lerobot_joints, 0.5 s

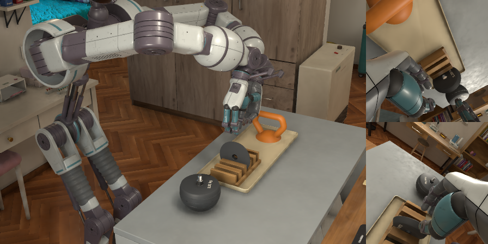R joints 132 4 -117 92 -77 101 -10, 654 65 187, 1 1 -100, 0 -100 -1, 21, tips 21 37 153, 33 79 154, 9 78 154. L joints 105 73 -100 110 136 -50 100, 607 207 169, 1 -100 0, 0 0 100, 23, tips 22 -37 153, 30 -80 154, 6 -80 154. Torso joints 480. Base. Camera 1369 -1359 1004, -49 75 -45, 84 54 -3
{"right_j1.pos": 132.0, "right_j2.pos": 3.7, "right_j3.pos": -117.5, "right_j4.pos": 91.5, "right_j5.pos": -76.7, "right_j6.pos": 100.8, "right_j7.pos": -10.2, "right_grip.pos": 18, "right_thumb_x.pos": 21.4, "right_thumb_y.pos": 37.0, "right_thumb_z.pos": 153.1, "right_index_x.pos": 33.4, "right_index_y.pos": 78.7, "right_index_z.pos": 154.5, "right_middle_x.pos": 8.9, "right_middle_y.pos": 78.4, "right_middle_z.pos": 154.4, "left_j1.pos": 104.6, "left_j2.pos": 73.2, "left_j3.pos": -100.3, "left_j4.pos": 109.6, "left_j5.pos": 136.4, "left_j6.pos": -49.9, "left_j7.pos": 100.1, "left_grip.pos": 19, "left_thumb_x.pos": 21.8, "left_thumb_y.pos": -36.8, "left_thumb_z.pos": 153.0, "left_index_x.pos": 29.6, "left_index_y.pos": -79.7, "left_index_z.pos": 154.3, "left_middle_x.pos": 5.6, "left_middle_y.pos": -79.9, "left_middle_z.pos": 154.2, "t1.pos": 480.4, "forward.pos": 0.0, "left.pos": 0.0, "turn_left.pos": 0.0}

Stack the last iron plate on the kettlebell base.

{"right_j1.pos": 131.9, "right_j2.pos": 3.7, "right_j3.pos": -117.5, "right_j4.pos": 91.4, "right_j5.pos": -76.8, "right_j6.pos": 100.7, "right_j7.pos": -10.3, "right_grip.pos": 18, "right_thumb_x.pos": 21.3, "right_thumb_y.pos": 37.7, "right_thumb_z.pos": 153.1, "right_index_x.pos": 33.3, "right_index_y.pos": 78.5, "right_index_z.pos": 154.2, "right_middle_x.pos": 9.1, "right_middle_y.pos": 78.0, "right_middle_z.pos": 153.7, "left_j1.pos": 104.6, "left_j2.pos": 73.0, "left_j3.pos": -100.3, "left_j4.pos": 109.5, "left_j5.pos": 136.4, "left_j6.pos": -49.8, "left_j7.pos": 100.1, "left_grip.pos": 6, "left_thumb_x.pos": 32.8, "left_thumb_y.pos": -48.3, "left_thumb_z.pos": 152.5, "left_index_x.pos": 30.1, "left_index_y.pos": -69.7, "left_index_z.pos": 153.3, "left_middle_x.pos": 5.6, "left_middle_y.pos": -68.9, "left_middle_z.pos": 152.2, "t1.pos": 480.4, "forward.pos": 0.0, "left.pos": 0.0, "turn_left.pos": 0.0}
